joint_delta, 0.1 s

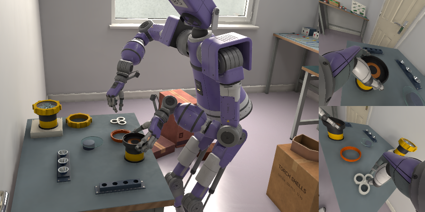R joints 41 89 -57 127 59 -23 27, 345 -255 72, -9 19 -98, 90 43 0, 6, tips 15 31 124, 16 61 125, 6 44 74, -10 40 66. L joints 12 11 -48 124 -57 -91 136, 387 86 81, 78 -19 -60, -20 -98 5, 94, tips 22 7 124, 24 -109 122, 2 -96 125, -12 -98 122. Torso joints 465. Base. Camera 880 1245 794, -42 -82 -40, -90 43 6

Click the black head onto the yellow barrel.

R500499500499501499499500t500500500i499500501m500500500r500500500 L501498501498499499499486t501464500i496528506m503511500r500500500
